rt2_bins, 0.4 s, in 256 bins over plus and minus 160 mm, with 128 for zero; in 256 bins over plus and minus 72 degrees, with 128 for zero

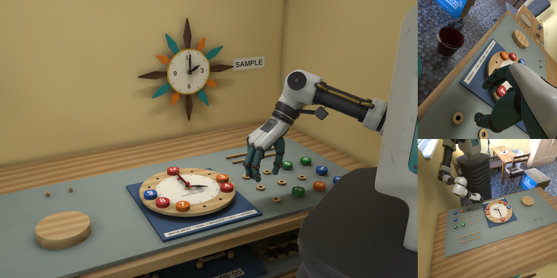R 401 -342 98, 1 -1 -100, 42 91 0, 45, tips 15 17 124, 24 77 125, 6 77 125, -10 40 66, -22 39 59. Base. Camera -47 576 590, 52 -77 -37, -83 -56 0

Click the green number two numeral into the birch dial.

0 136 125 123 128 129 128 135 128 128 128 128 128 128 128 128 128 128 128 128 128 128 128 130 127 128
